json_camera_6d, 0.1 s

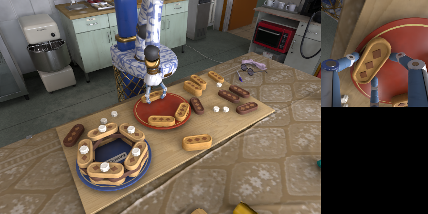R -39 -57 1128, 0 78 62, 54 52 -66, 77, tips 0 -48 147, 40 23 147, -40 23 147. Base. Camera 706, -1 -78 -62
{"arm": {"position": [-0.039, -0.057, 1.128], "rotation": [0.839, -0.340, 0.425, 0.544, 0.519, -0.659], "gripper": 0.077, "thumb": [0.000, -0.048, 0.147], "index": [0.040, 0.023, 0.147], "middle": [-0.040, 0.023, 0.147]}, "base": [0.000, 0.000, 0.000]}

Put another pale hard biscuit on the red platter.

{"arm": {"position": [-0.039, -0.057, 1.128], "rotation": [0.839, -0.341, 0.425, 0.545, 0.519, -0.659], "gripper": 0.087, "thumb": [0.000, -0.051, 0.147], "index": [0.044, 0.026, 0.147], "middle": [-0.045, 0.026, 0.147]}, "base": [0.000, 0.000, 0.000]}
